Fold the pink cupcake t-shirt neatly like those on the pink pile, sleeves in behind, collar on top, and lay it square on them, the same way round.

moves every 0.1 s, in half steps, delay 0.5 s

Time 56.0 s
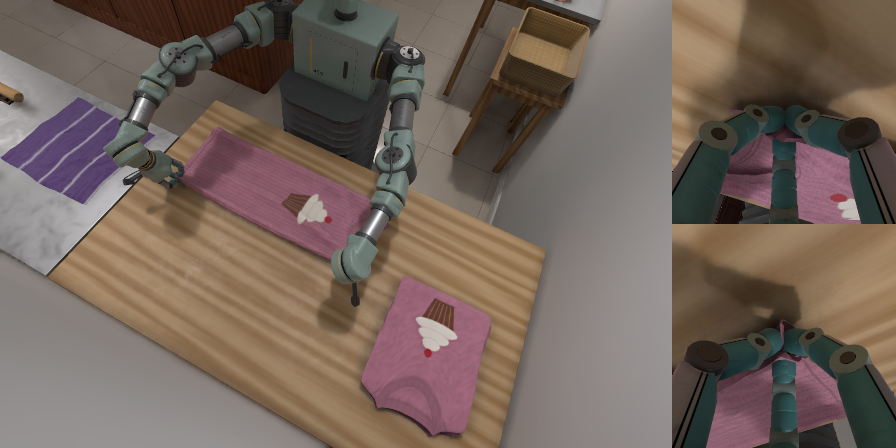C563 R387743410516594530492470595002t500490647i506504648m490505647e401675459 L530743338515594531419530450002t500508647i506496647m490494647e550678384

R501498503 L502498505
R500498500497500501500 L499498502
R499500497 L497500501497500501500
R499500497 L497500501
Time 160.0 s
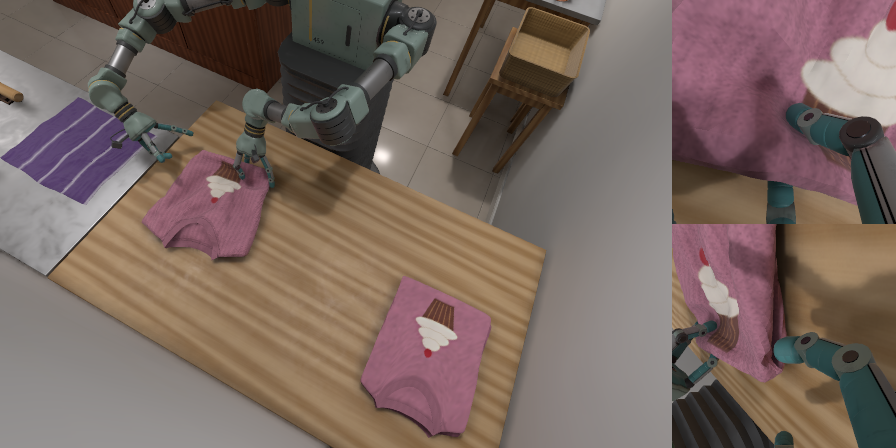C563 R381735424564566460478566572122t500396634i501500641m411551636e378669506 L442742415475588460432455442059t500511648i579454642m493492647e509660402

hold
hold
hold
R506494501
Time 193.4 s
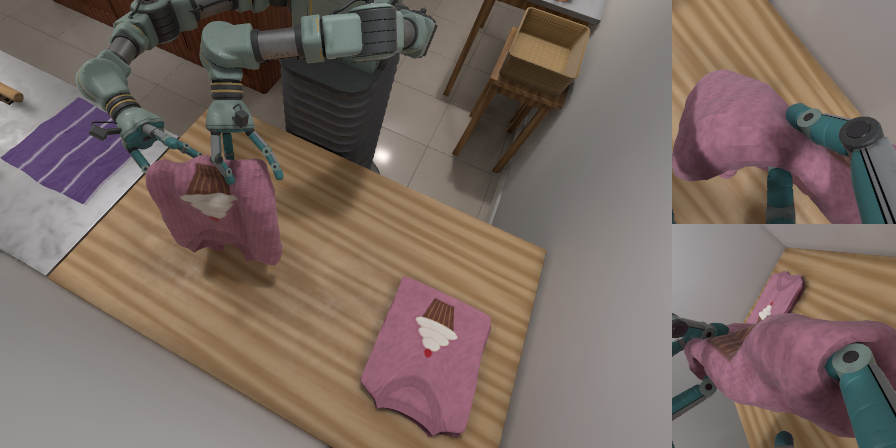C563 R426655354564533431465593511123t500396634i501501642m411551636e396647465 L457654352505569428445442440059t500510648i579454642m493491647e524606406

R508498461488520506500 L503498444485516504500
R508498460488522506500 L503498444486516502500
R510496461490522506500 L504498442485516504500
R508496460490522506500 L504496442487516505500
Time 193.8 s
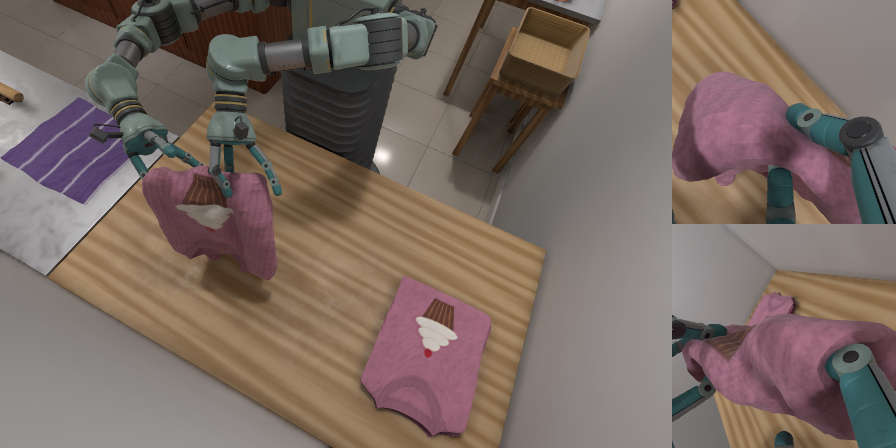C563 R426655347555529422465593509123t500396634i501501642m411551636e397648464 L457654343499564423440438449059t500510648i579454642m493492647e528609402

R510496461490522506500 L504498442487516505500
R510496461488522506500 L504496442487516505500
R509494462488522506500 L503498444487516505500
R509496462490522506500 L503496444487516505500
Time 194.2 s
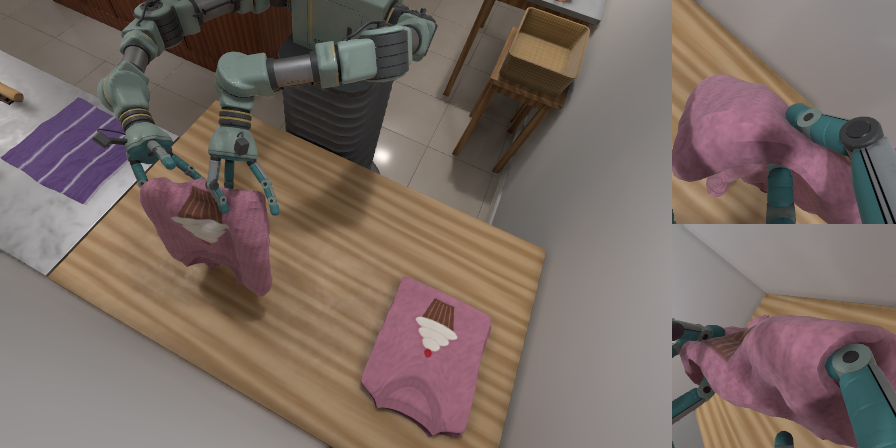C563 R427655341547526416463593508123t500396634i501501642m411551636e398648462 L457654335492559419438434458059t500510648i579454642m493492647e530611400

R511496463490522506500 L502498445488516506500
R513496464490520506500 L504498446488514506500
R515498465491520505500 L505498449488514506500
R514498467493518505500 L504498451488514506500
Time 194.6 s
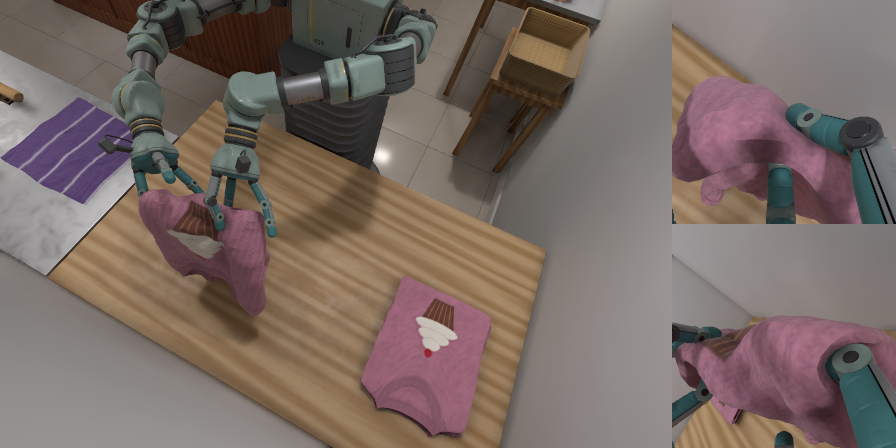C563 R427655334535522409461592508123t500396634i501501642m411551635e401646459 L457654325484553417436430469059t500510648i579454642m493492647e534616396

R512496470493518505500 L503496453488514506500
R509494473493518505500 L504496455490512506500
R508494475493518505500 L501496461491512505500
R507494477493516505500 L501498465491510505500
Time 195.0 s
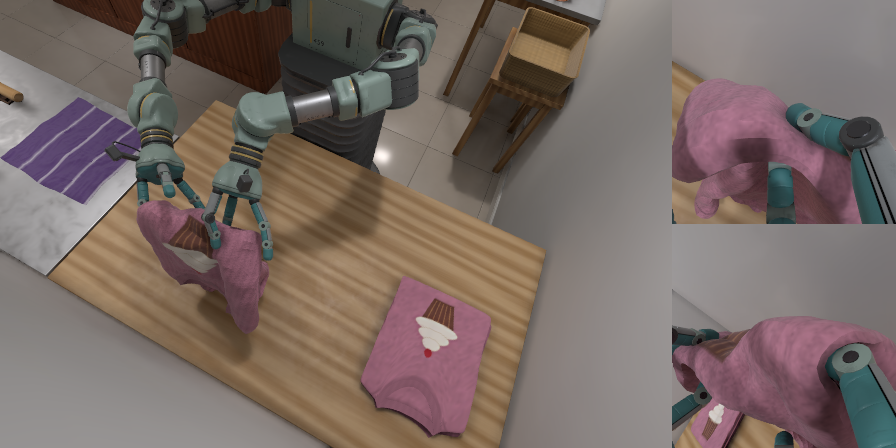C563 R428655327524518405460591507123t500396634i501501642m411551635e407639454 L457654315475547415435427479059t500510648i579454642m493492647e537621393

R508496479493514505500 L500498469491510505500
R506496483494512504500e543518472 L501498471494508504500
R507496486496512505500e534522476 L502496477494508504500
R507496490496510503500e526524479 L502496481
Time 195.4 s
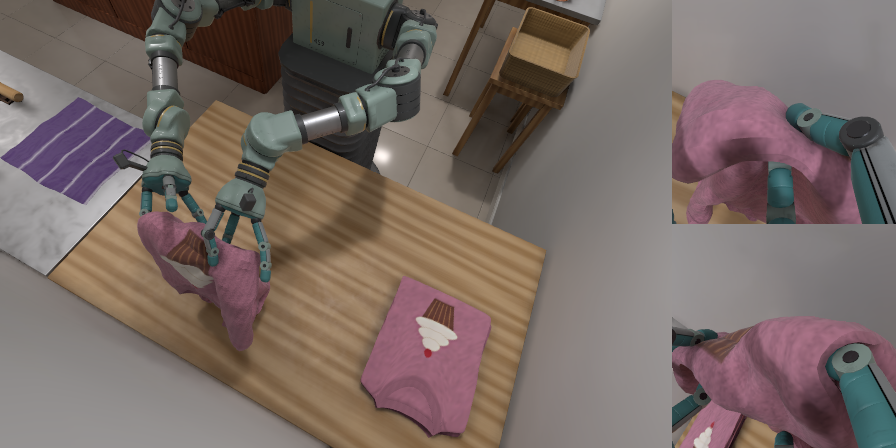C563 R429655320513514402458590508123t500396634i501501642m411551635e421629447 L457654306467540415436424489059t500510648i579454642m493492647e539628390

R507498495 L502496487496504503500
R504498500497504501500
L499496502497502501500
L500498504
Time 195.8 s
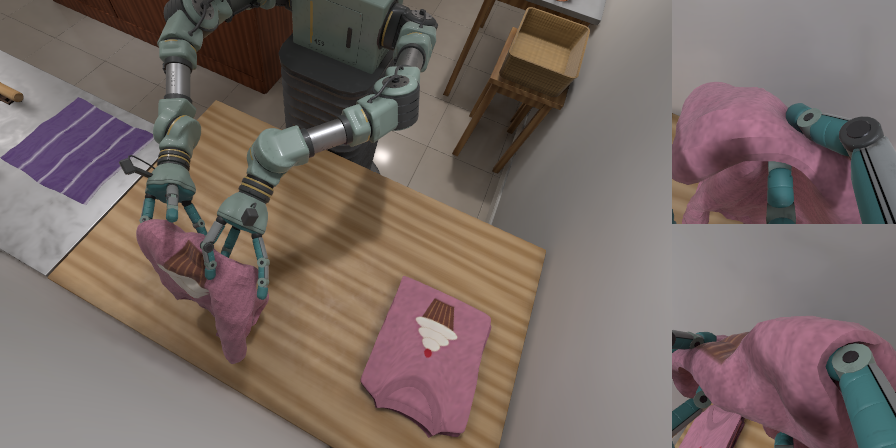C563 R430655316505511401456590507123t500396634i501501642m411551635e429628443 L457654300462536415437422495059t500510648i579454642m493492647e539631389

hold
hold
R504496506
hold
